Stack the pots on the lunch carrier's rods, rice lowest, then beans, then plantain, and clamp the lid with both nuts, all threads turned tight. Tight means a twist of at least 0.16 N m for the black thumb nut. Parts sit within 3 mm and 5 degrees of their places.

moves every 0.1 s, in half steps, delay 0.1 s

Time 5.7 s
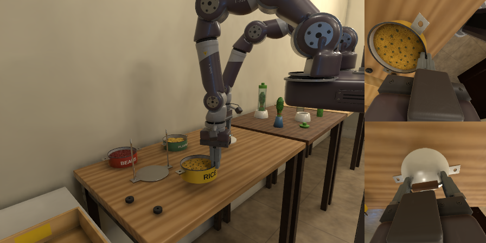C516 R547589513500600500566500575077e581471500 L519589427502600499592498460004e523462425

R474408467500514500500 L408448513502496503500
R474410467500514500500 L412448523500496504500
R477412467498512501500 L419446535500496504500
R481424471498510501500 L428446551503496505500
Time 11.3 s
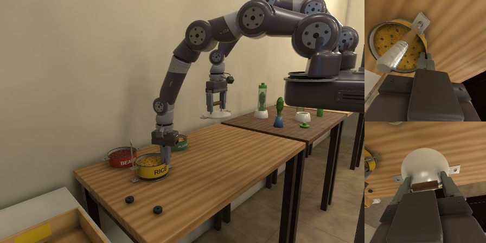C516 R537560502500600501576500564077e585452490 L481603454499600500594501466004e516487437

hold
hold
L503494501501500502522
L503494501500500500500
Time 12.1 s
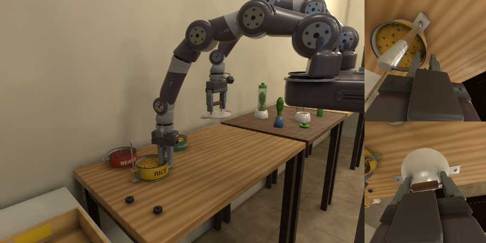C516 R537560502500600501576500564077e585452490 L481600454498600500594501466026e517483437

L509428508500502500500
L511422512501504497500
L512428514
L511440512499502498500
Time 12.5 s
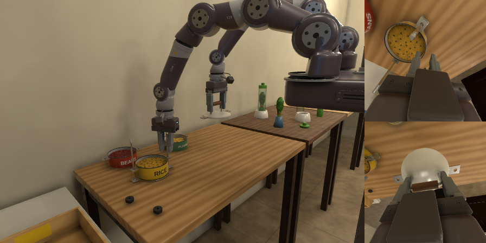C516 R538560502500600501576500564077e585452490 L482585456499600500593501464026e520469437

L508458507499502498500
L505474504499502498500
L504488502
hold
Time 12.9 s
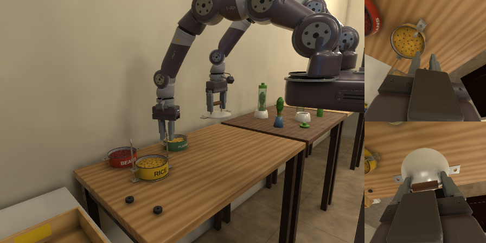C516 R537560502500600501576500564077e585452490 L483577458500600500593500463026e522465437

hold
B503502500
B513507500
B526514500
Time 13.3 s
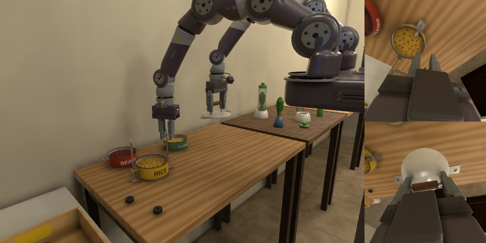C516 R536559502499600501576500565077e582452491 L482577458499600500593500463026e519465438

R492500502499500498500 B537521500
B545526500
R489502501 L491504501 B548528500
B547526500
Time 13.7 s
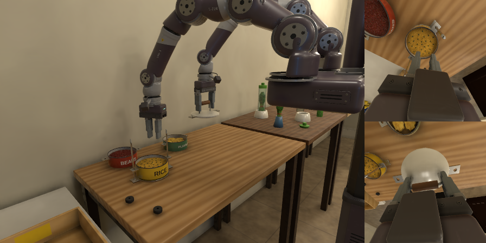C516 R517560506500600500576500565077e562452496 L463577463500600500593500463026e498465443

B540523500
B530517500
B517509500
hold
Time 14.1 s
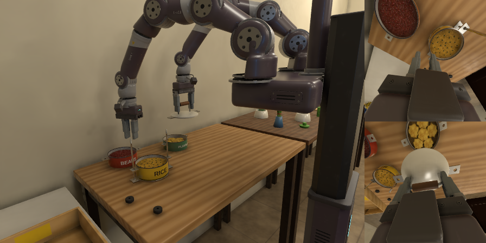C516 R499560511500600500576499565077e547451499 L444578467500600500593500463026e484464446

hold
hold
hold
R494502501
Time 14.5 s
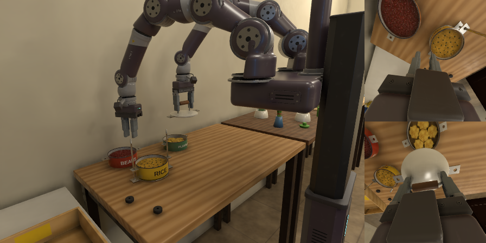C516 R501559510500600501576500565077e547452499 L446576467500600500593500463026e484465446

hold
hold
hold
hold
